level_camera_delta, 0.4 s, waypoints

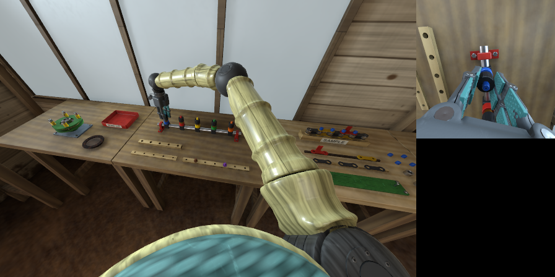R -286 552 806, 0 100 0, 52 0 86, 30. Head -22 43. Camera 666, 0 69 73, 100 0 0

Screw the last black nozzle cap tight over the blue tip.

R500501499499597500494
